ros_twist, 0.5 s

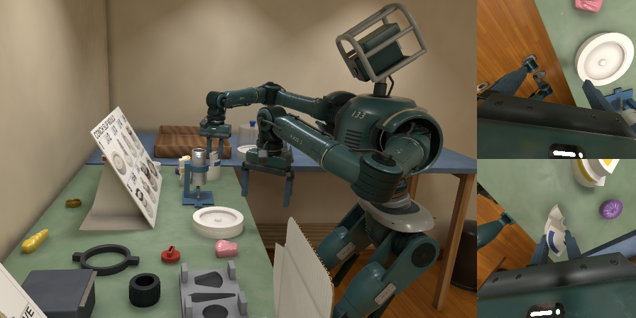R 506 -277 86, 0 0 -100, 92 -39 0, 30. L 429 202 108, 1 -1 -100, 79 -61 1, 110. Base. Camera 686 1135 482, -18 -94 -27, -98 17 5

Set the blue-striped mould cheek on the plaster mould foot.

right_twist: {linear: {x: -0.001, y: -0.001, z: 0.114}, angular: {x: 0.00, y: 0.00, z: 0.00}}
right_gripper: {position: 0.000}
left_twist: {linear: {x: 0.000, y: 0.000, z: 0.000}, angular: {x: 0.00, y: 0.00, z: 0.00}}
left_gripper: {position: 0.110}
cmd_vel: {linear: {x: 0.000, y: 0.000}, angular: {z: 0.000}}
